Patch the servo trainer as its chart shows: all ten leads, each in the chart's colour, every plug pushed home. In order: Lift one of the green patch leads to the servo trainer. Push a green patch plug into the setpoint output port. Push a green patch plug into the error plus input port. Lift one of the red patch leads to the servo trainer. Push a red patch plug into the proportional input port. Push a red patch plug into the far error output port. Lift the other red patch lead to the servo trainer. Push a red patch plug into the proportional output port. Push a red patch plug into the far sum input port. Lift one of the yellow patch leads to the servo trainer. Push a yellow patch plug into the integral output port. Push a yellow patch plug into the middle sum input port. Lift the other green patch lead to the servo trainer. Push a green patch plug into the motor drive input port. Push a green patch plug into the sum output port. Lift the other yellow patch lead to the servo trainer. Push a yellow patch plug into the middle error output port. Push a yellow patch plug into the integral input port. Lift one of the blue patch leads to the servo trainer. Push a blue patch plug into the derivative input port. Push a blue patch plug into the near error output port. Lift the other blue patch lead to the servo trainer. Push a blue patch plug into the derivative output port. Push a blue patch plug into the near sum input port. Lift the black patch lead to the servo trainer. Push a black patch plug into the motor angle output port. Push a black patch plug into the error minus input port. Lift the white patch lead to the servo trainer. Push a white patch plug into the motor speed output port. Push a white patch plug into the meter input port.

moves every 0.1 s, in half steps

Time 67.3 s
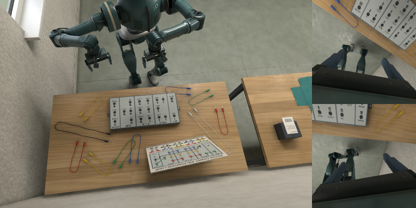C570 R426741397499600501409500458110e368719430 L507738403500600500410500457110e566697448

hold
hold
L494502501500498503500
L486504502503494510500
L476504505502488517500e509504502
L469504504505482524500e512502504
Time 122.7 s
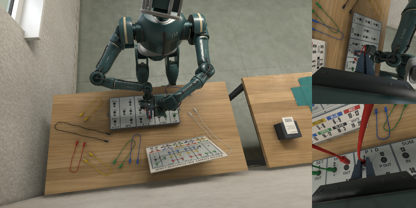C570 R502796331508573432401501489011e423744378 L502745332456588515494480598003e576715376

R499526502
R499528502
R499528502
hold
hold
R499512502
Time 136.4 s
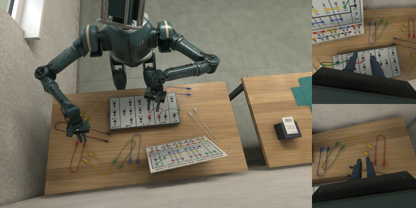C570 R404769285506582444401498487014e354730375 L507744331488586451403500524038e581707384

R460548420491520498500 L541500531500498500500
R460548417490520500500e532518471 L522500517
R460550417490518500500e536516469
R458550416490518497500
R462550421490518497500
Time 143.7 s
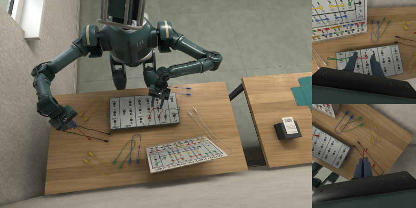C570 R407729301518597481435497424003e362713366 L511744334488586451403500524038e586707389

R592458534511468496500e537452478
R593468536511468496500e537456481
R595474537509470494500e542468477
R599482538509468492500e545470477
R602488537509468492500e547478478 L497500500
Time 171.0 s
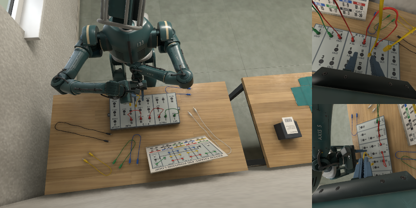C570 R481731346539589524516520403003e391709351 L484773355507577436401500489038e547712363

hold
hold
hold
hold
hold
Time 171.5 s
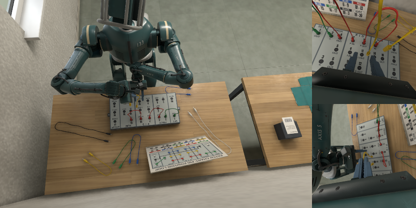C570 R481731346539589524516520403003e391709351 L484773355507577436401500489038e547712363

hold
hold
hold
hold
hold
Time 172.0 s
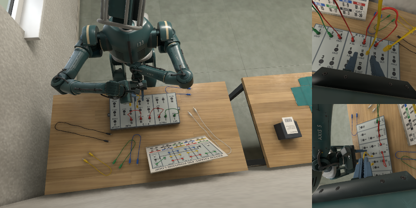C570 R481731346539589524516520403003e391709351 L484773355507577436401500489038e547712363

hold
hold
hold
L498502499500500500492
L484512491
L473526479
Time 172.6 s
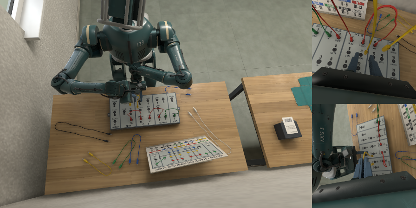C570 R481731346539589524516520403003e391708351 L482775353507577436401500489030e546712363

L481532473
L495534471
L503534472
L505532474e504508501
L500520483500500500500e500504500
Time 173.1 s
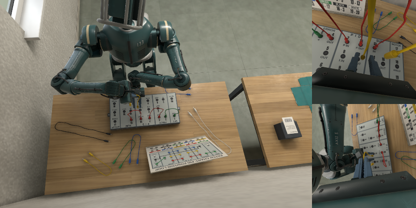C570 R481730346539589524516520403003e391708351 L481784346507576436401500489030e545717362

L499506494
hold
L500498500500500500470
R500500500 L500500500
hold
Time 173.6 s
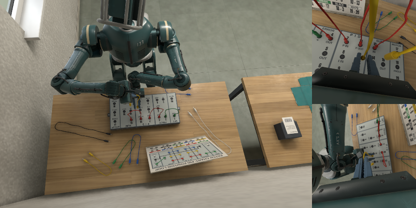C570 R481731346539589524516520403003e391708351 L481784346507577436401500489015e545717362

hold
hold
hold
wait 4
R504514501 L507512500502500501500
R507530500 L517526500503500502500
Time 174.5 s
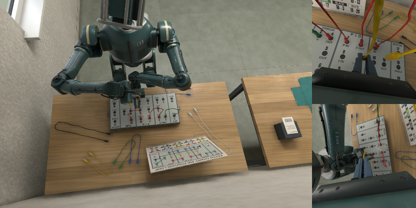C570 R481733346539589524516520403003e391709351 L482786346507577437401500489011e545718362

R510536500 L522532501503500502500
R512534501501500498500 L519532502504500501500
R510534503 L510526503
R509536502 L503522500
R509536502e504510498 L500520500
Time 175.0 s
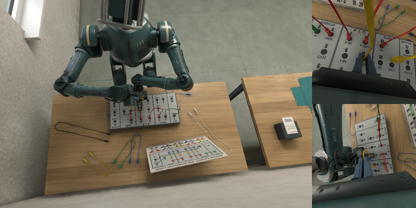C570 R484743347540588525516520403003e392714350 L485794346506579438401499489011e549722363

R509532502 L500518500
R506520502
hold
hold
hold
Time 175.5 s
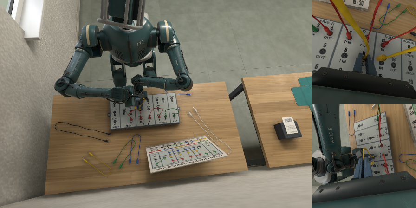C570 R485746347540588525516520403003e392716350 L485795346506578438401499489011e549724363

hold
hold
hold
L502512501
L502522501e498506499
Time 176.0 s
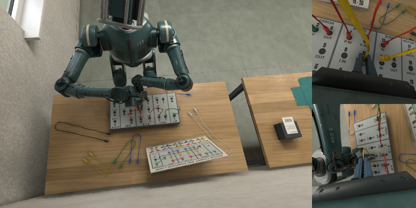C570 R485746347540588525516520403003e392716350 L485796346506578438401499489011e549724363

L502526501
L502528501
L502524501
hold
L502520501504500501500
hold
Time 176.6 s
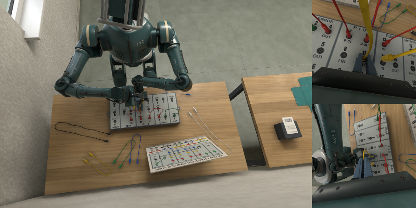C570 R485746347540588525516520403003e392716350 L485797346506577437401499489012e548725363

hold
R500500497 L502512501
L502506501504500501519
L502504501
hold
hold
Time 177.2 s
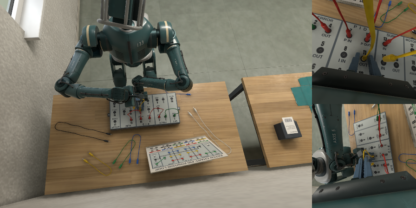C570 R485746347540588525516520403003e392716350 L486798346506578438401499489031e549725363

L500498503
L500488510
L497476520498500499508
R496502499 L493460530e486478495
R488502499 L486448535
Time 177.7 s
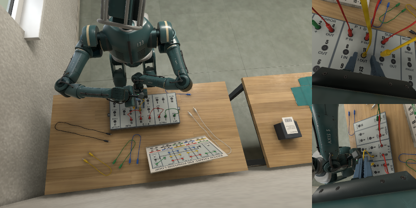C570 R485746347540588525516520403003e392716350 L485793350506578438401499489039e548723363

R481502498 L474442531498500499500
R477502498 L465440523
R474502498 L454436515498500499500
R476502499 L447436510e446466492
R481502498 L449446504498500499500e440454497
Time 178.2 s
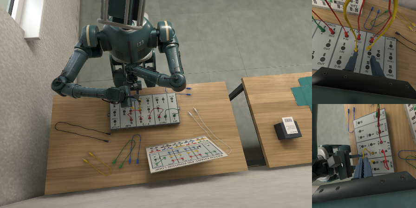C570 R479746346540588525516520403003e387717352 L476778356506577437401499489039e537716360

R486502499 L456460499e450450500
L469476494e469466501
L482488494
L492498497
L498500499498500499500
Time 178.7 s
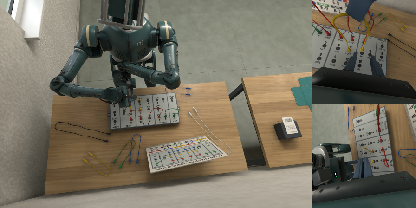C570 R477747346540588525516520403003e385717352 L467770355507577437401500489039e529709361

L500500500
hold
hold
hold
hold
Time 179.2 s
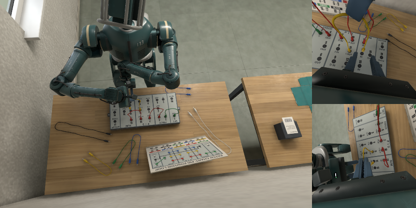C570 R477747346540588525516520403003e385717352 L467770355507576436401500489039e529709360

hold
hold
hold
hold
L500520483500500500496
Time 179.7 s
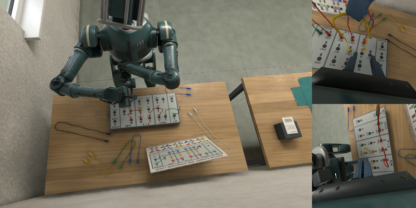C570 R477747346540588525516520403003e385717352 L467770355507576436401500489039e529709360

L501540468500500500492
L503546462
L502544464
L503540467
L502536471
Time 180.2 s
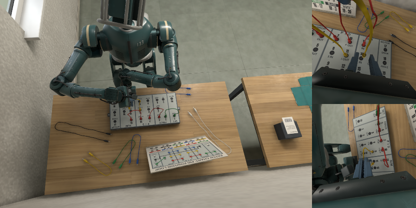C570 R477747346540588525516520403003e385717352 L468781346507576436401500489031e531715360

L502522481
hold
hold
L499498502500500500470
hold
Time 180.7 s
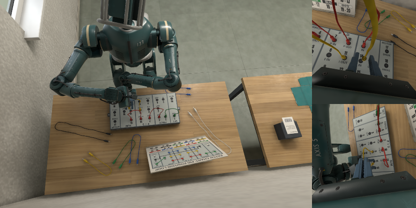C570 R477747346540588525516520403003e385717352 L468784344507576436401500489025e531716360

L500500500
hold
hold
hold
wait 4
R501514496 L502514501503500502500e499502502
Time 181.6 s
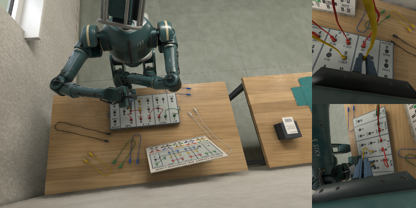C570 R477747346540588525516520403003e385717352 L468784344507576436401500489011e531716360

R503530490e497510500 L503528500
R502536487 L503532500505500504500
R502536487 L503532500506500502500
R503540490 L502528501
R503536490 L502522501
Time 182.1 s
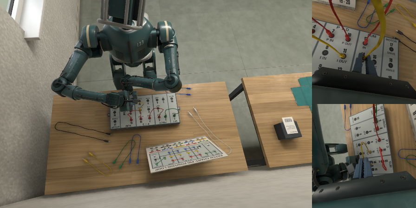C570 R478756343540588525516520403003e386721352 L469792344506579439401499489011e532720360

R503534490 L499520502
R503532490 L500516500
R500522493 L500510500
R500508497
hold
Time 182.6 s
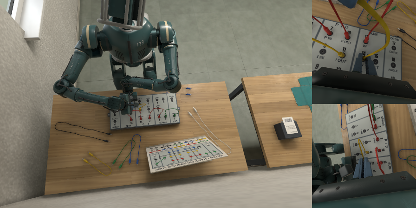C570 R478762341540588525516520403003e386725352 L469795344506579439401499489011e532722360

hold
hold
hold
hold
L500506500
L500512500
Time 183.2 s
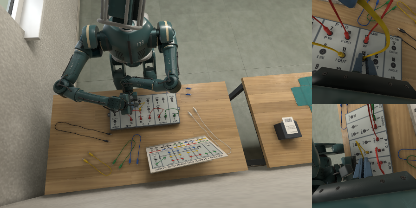C570 R478762341540588525516520403003e386725352 L469795344506579439401499489011e532722360

L502522501
L502524501
L502530501
hold
L502522501
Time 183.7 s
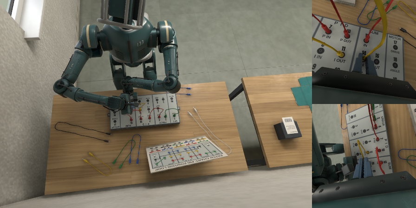C570 R478762341540589524516520403003e386725352 L469797344506578438401499489011e531724360

hold
hold
L502514501
R500500497500500500517 L502506501504500501519
L502504501
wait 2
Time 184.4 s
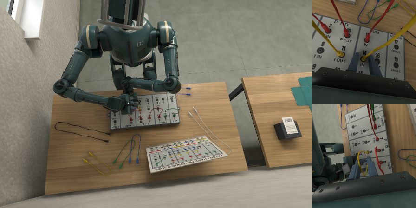C570 R478762341540589524516520403020e386725352 L469798344506579439401499489030e532724360

R500498500 L499496502
R495488496 L498486509
R488472493 L497474520500500500508
R480454487 L497454530500502500500e497470498
R474444481500500500494 L499436534
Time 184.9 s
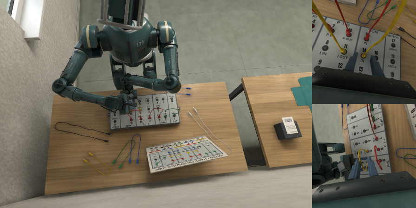C570 R476758340540589525516520403020e385722352 L469794347506579439401499489038e531721360

R472450464495496504500 L499420527501504498500
R475460444490490507500 L500410517504508498500
R479476422482482511500e531466489 L501402508507510498500e523436510
R480492404476476515500e541464489 L502396501507510498500
R480498394474474518500 L501390498506512499500
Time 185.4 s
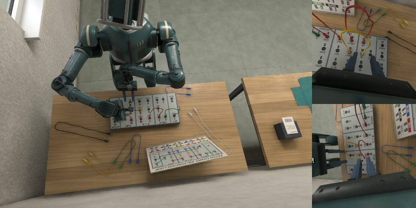C570 R469747323530594517526509404014e390714351 L468767353502581442400500497038e536706362

R478504393476474519500 L507394498506512499500
R481518403476474519500 L523414490504512498500
R484538415474474521500 L543436480504512498500
R488564433476474522500 L570466467506512499500
R489584449478472523500 L590488460506512499500e615510544
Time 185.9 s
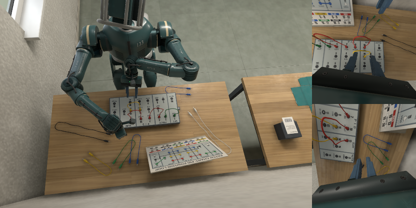C570 R464755299510599501548496412014e404712348 L478746349496584446400501508038e554698368

R490596457480472523500 L599498459506514499500
R490598460480472523500e525526496 L600498458506514499500
R489600462481474526500 L600498458506512499500
R491596463484474525500 L596494460503512500500
R491594468486476522500 L577494468503510500500
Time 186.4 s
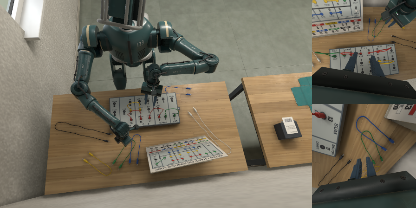C570 R461781288489598484569496428014e412721347 L504745338489586450402500521038e581705385

R492590474488480519500 L554494478503508500500
R495582484492488514500 L527496488
R497572490494494508500
R499554494
R500538497
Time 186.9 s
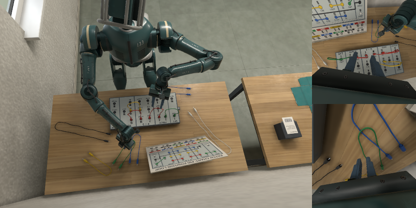C570 R459801284480595476577500436014e419731348 L512744334488587452403500524038e587707390

R502520501
hold
hold
hold
R500502500
R500506500
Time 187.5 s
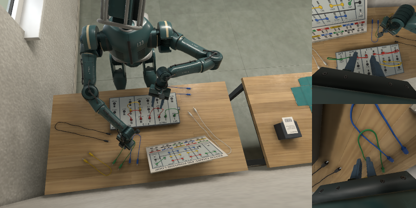C570 R459804284480595476577500436014e419733349 L512744335488587452403500524038e586707390

R501510498
R501510498
R500510500498500499500
R500510500
R498512499
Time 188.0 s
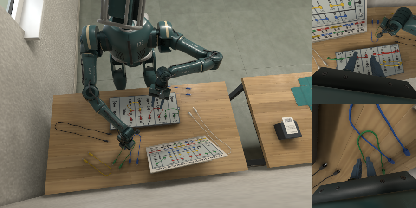C570 R459806284481595475577499436014e419734349 L511744335488587452403500524038e586707390

R500510500
R500510500
R500510500
R500510500
R500508500
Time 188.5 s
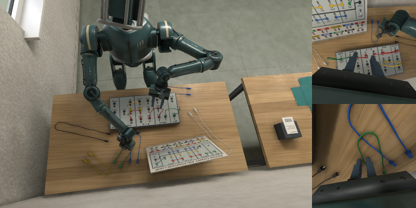C570 R459809284481595476577499436014e420736349 L512744335488587452403500524038e586707390

R500508500
R500508500
R500500500
hold
hold
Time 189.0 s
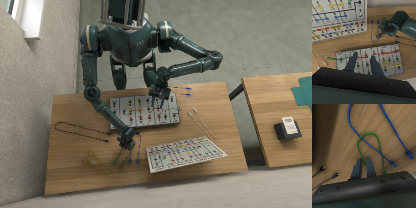C570 R459810284481595475577499436014e420736350 L512744334488587452403500524038e586707390

hold
hold
hold
R500500500500500500492
hold
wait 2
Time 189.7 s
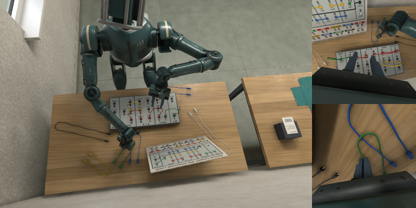C570 R459810284481595475577499436003e420736350 L512744335488587452403500524038e586707390

hold
hold
R503486500495504494500
R506468499490508487500
R508448499483512482500
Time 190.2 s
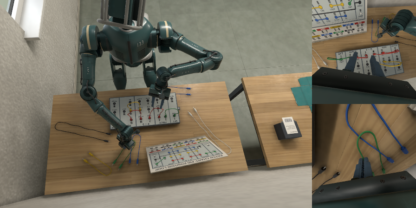C570 R460805284485595471574491433003e416735349 L512744334488587452403500524038e586707390

R513436500478514476500
R515416496473518469500
R517400498471520463500
R521392498470520457500e430464507
R524394501471520455500e437468510
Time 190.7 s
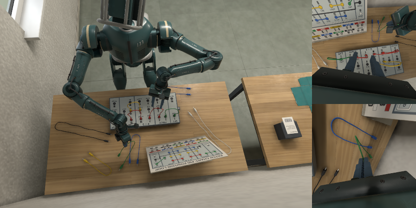C570 R465780283508585448552452430003e398726349 L511744334488587452403500524038e586707390

R526394502474520455500e453476509
R528396503474518455500e456486512
R531392506475518454500e467490510
R531398509478516453500e477496508
R530408507480512457500e480496507
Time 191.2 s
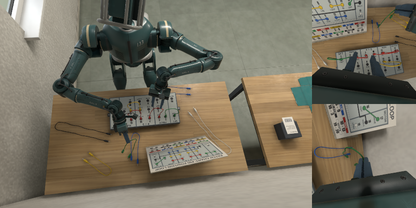C570 R473751285530562428514422439003e387721352 L512744335488587452403500524038e586706390

R525424506483508462500
R518442503489506472500
R512460504492504481500
R506480502
R503494500500500497500
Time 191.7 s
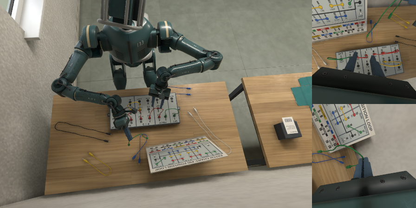C570 R476740286537550422496416445003e385722352 L512744335488587452403500524038e586707390

hold
hold
hold
hold
hold
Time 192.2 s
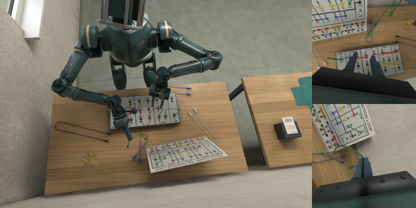C570 R477740286538550422496417445003e385722352 L512744335488587452403500524038e586707390

hold
hold
hold
hold
hold
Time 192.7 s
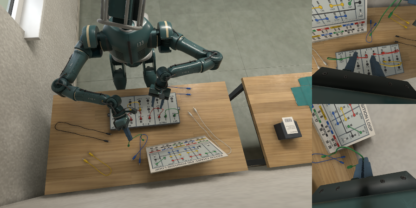C570 R477740286538550422496417445003e385722352 L512744335488587452403500524038e586707390

hold
hold
hold
hold
hold
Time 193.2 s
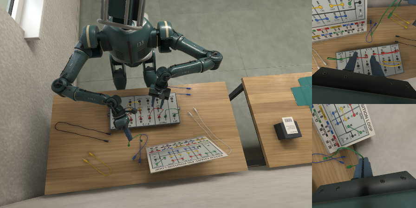C570 R477740286538550422496417445003e385722352 L512744335488587452403500524038e586707390

hold
hold
hold
hold
hold
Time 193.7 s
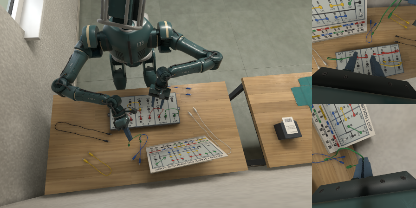C570 R477740286538550422496417445003e385722352 L512744335488587452403500524038e586707390

hold
hold
hold
hold
hold
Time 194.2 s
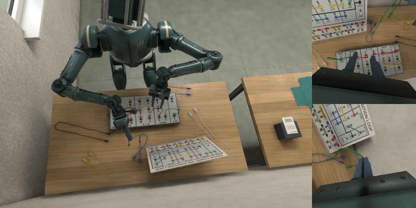C570 R477740286538550422496417445003e385722352 L512744335488587452403500524038e586707390

hold
hold
hold
hold
hold
